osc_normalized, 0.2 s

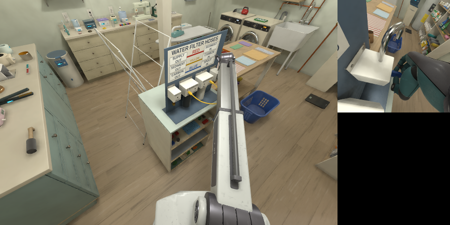R 889 -221 1094, 17 27 -95, 37 -91 -19, 0, tips 10 38 102, 19 60 103, 7 33 70, -8 29 64, -17 31 57. Base. Head 0 49. Camera 30 167 1682, 66 0 -75, 0 -100 0

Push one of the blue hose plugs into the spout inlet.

[0.009, 0.009, 0.005, -0.004, 0.013, 0.002, 1.00, 0.000, 0.000, 0.000, 0.000, 0.000, 0.000, 0.000, 0.000, 0.000, 0.000, 0.000, 0.000, 0.000, 0.000, 0.000, 0.000, 0.000, 0.000, 0.000, 0.000]
